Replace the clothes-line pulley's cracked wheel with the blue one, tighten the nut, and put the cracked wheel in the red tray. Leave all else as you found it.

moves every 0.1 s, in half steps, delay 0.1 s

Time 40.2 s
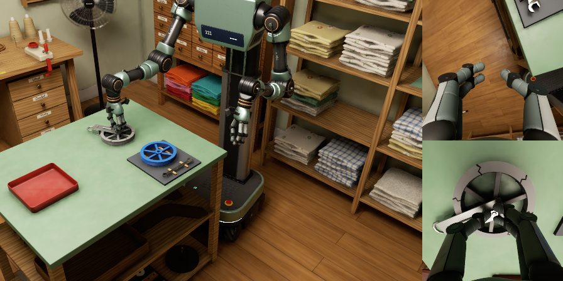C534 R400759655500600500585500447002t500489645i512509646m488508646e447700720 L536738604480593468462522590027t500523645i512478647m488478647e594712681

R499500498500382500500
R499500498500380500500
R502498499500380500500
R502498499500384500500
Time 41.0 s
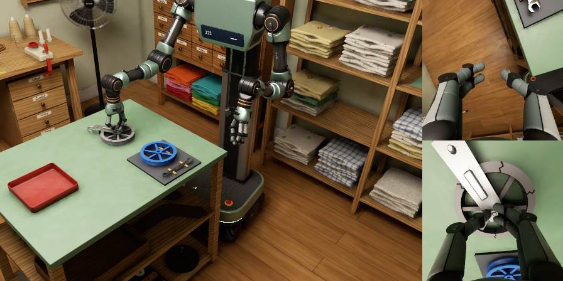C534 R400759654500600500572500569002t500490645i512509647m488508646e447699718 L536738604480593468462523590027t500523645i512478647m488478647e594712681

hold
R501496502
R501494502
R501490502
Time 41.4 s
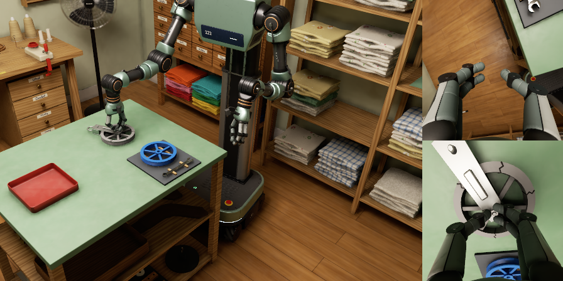C534 R400759654500600500572500569002t500489645i512509647m488508646e447699719 L536738604480593468462522590027t500523645i512478647m488478647e594712681

R501490502
R501492502
hold
hold
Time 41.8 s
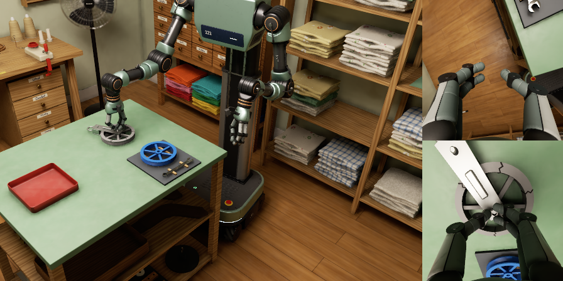C534 R400757654500600500572500569002t500489645i512509647m488508646e447699719 L536738604480593468462523590027t500523645i512478647m488478647e594712681

R501470502
R505442506498502501500
R520434520492502506500
R537446540485502511500
R547450552481504511500
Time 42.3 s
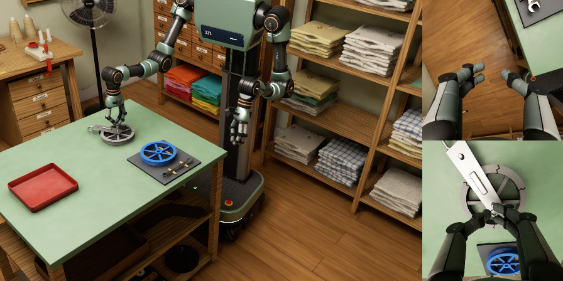C534 R401749655498600498573503569002t500489645i512509647m488508646e447701722 L536738604480593468462522590027t500523645i512478647m488478647e594712681

R557456562478504514500
R565468569475504516500
R567476572472504516500
R561482564473504514500
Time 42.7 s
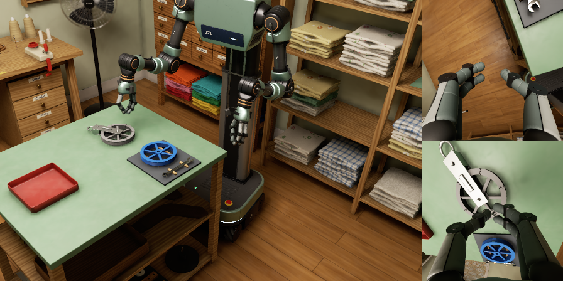C534 R412740667488598482573521565002t500489645i512509647m488508646e457710742 L536738604480593468462522590027t500523645i512478647m488478647e594712681

R548488549478504511500
R526494526
hold
hold
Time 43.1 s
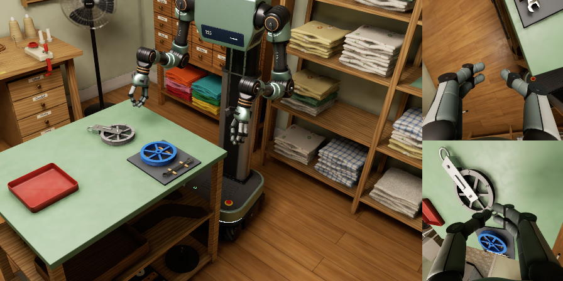C534 R422737677479593468573536558002t500489645i512509647m488508646e467712761 L536737604480593468462523590027t500523645i512478647m488478647e594712681

hold
hold
hold
R501498504
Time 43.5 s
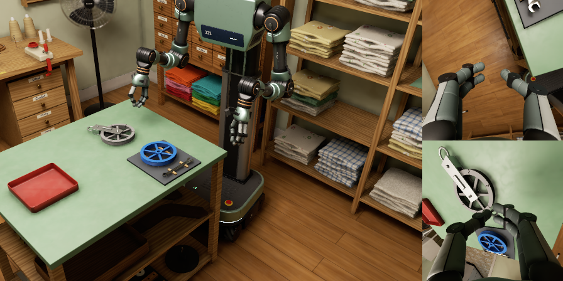C534 R422737677480593469573535559002t500489645i512509647m488508646e467712761 L536738604480593468462522590027t500523645i512478647m488478647e594712681

hold
hold
hold
B500500497
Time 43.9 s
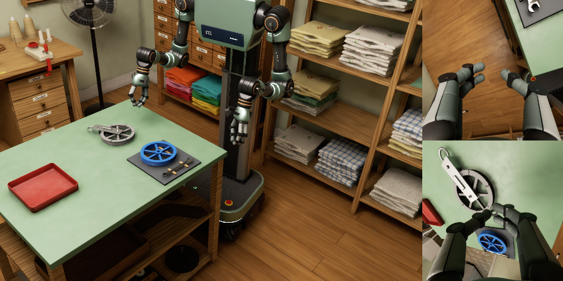C534 R422737677480593469573535559002t500489645i512509647m488508646e466712762 L536738604480593468462523590027t500523645i512478647m488478647e594712681

B500500491
B500500482
B500500474
B500500465
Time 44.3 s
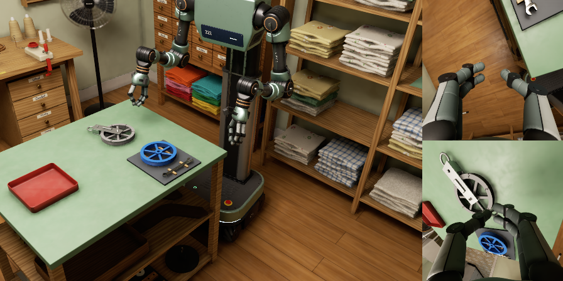C534 R420737680479593469574535557002t500489645i512509647m488508646e467712763 L533738604479593469465522591027t500523645i512478647m488478647e593712679

B500500457
B500500449
B500500442
B500500436
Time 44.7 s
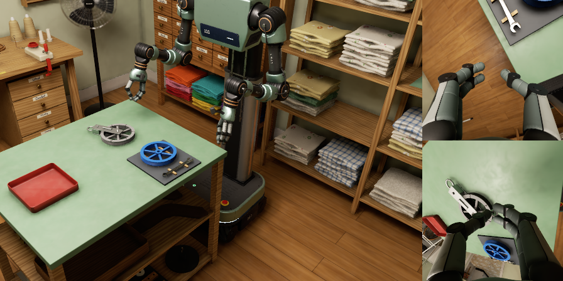C534 R415737694476593472580535548002t500489645i512509647m488508646e471712771 L518738606476593472475522594027t500523645i512478647m488478647e586712673

B500500431
B500500427
B500499421
B500499418
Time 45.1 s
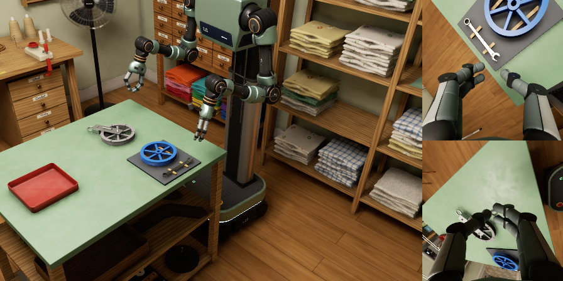C534 R409737719471593477588535531002t500489645i512509647m488508646e480712784 L493738612471593477494522597027t500523645i512478647m488478647e573712665

B499500417
B499500413
B500500412
R503498500501500502500 B500500413
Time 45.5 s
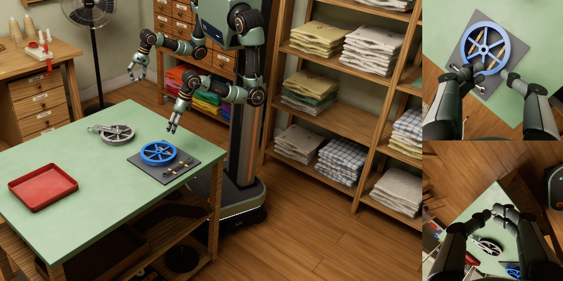C534 R409737751466593485593535509002t500489645i512509647m488508646e494712797 L465738627466593485518522596027t500523645i512478647m488478647e556712659

B500500414
B500500416
B500500419
R503498500 B500500424
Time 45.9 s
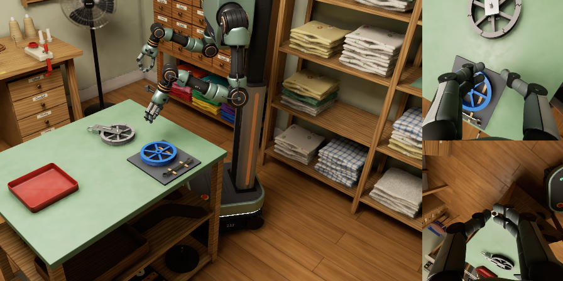C534 R418737782463593494592536486002t500489645i512509647m488508646e511712805 L441738648463593493541522588027t500523645i512478647m488478647e536712657

B500499427
B500500431
B500500437
B500500445
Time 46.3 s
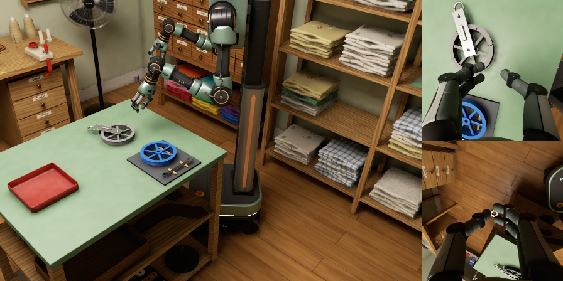C534 R431737807463593502587536467002t500489645i512509647m488508646e527712810 L425738671463593501559522578027t500523645i512478647m488478647e520712659

B500499451
B499500460
B500500467
B500500476
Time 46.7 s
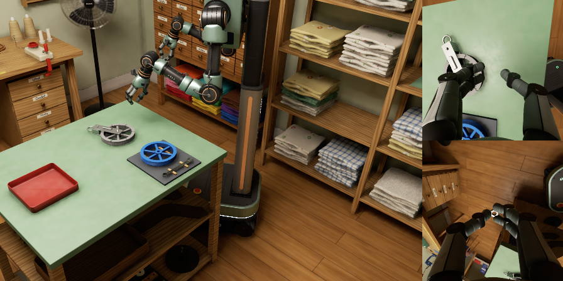C534 R442737821463593508581536454002t500489645i512509647m488508646e538712811 L417738688463593507569523568027t500523645i512478647m488478647e510712662

B500500485
hold
hold
hold
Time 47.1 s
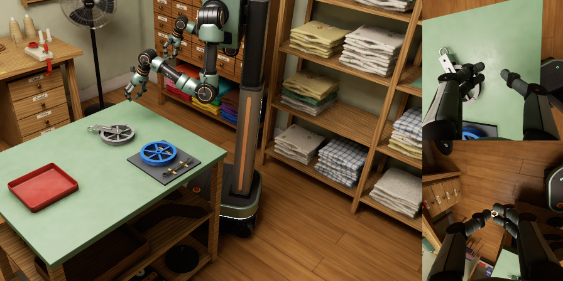C534 R447737826464593510579536450002t500489645i512509647m488508646e542712810 L415738694464593509573523565027t500523645i512478647m488478647e506712664

L497498492494512499500 B500500500
L491498487489526498500
L484500477483544497500
L479502471478558496500
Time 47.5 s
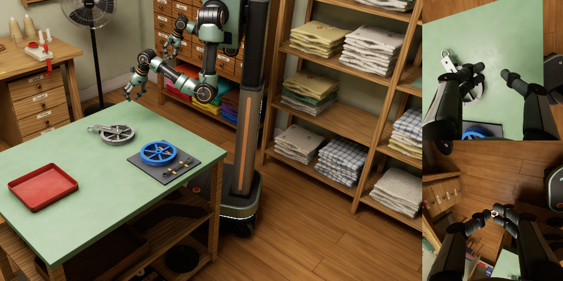C534 R447737826464593510579536450002t500489645i512509647m488508646e541712810 L414737693465593508578524557027t500523645i512478647m488478647e504711662

L473500466475568496500
L469500461474578494500
L470502458474582494500
L470504458475584493500
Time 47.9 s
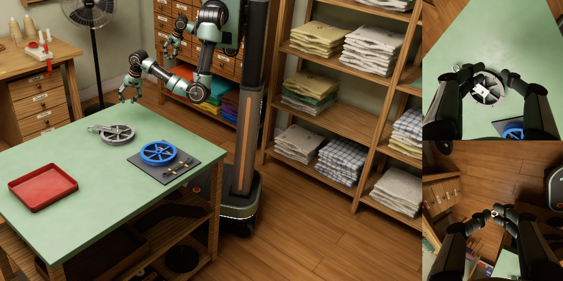C534 R447737826464593510579536450002t500489645i512509647m488508646e541712810 L409738686472596507596527511027t500523645i512478647m488478647e495708654

L469506461477586492500
L468508459477586492500
L469510461480586492500
L468512459483586493500
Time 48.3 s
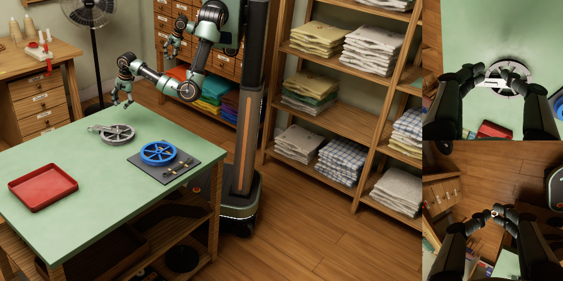C534 R447737826464593510579536450002t500489645i512509647m488508646e542712810 L402740677481598505585519450027t500523645i512478647m488478647e485704649

L470514458484586492500
L471516459486586491500
L471518459489586491500
L469520461490588490500
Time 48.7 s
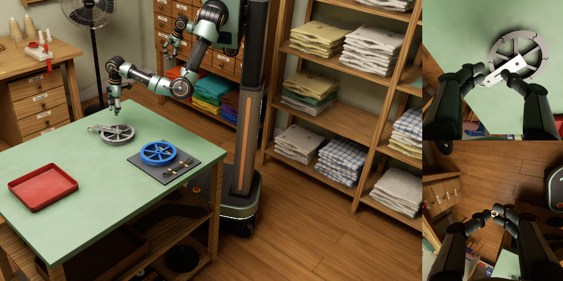C534 R447737826464593510579536450002t500489645i512509647m488508646e542712810 L395743668490599503541507409027t500523645i512478647m488478647e477701649

L473518466491578491500
L476516470494568492500
L482512476496552495500
L490506483498536497500
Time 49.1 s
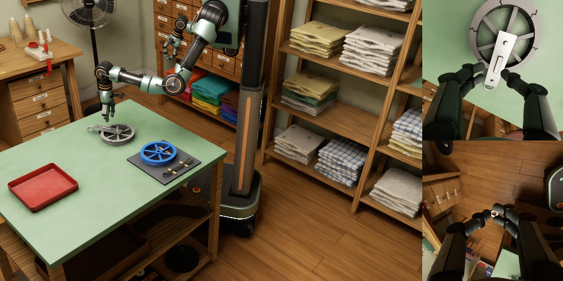C534 R447737826464593510579536450002t500489645i512509647m488508646e542712810 L389748661498600501486501401027t500523645i512478647m488478647e469697651

L497502492499518498500
hold
hold
hold
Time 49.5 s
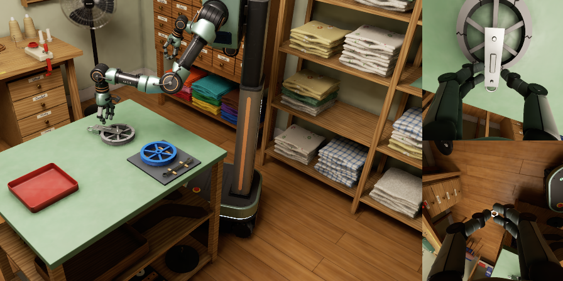C534 R447737826464593510579536450002t500489645i512509647m488508646e542712810 L388749659500600500470501405027t500523645i512478647m488478647e467696652

hold
hold
hold
L503496500
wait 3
L503514500498502501500
L501530502
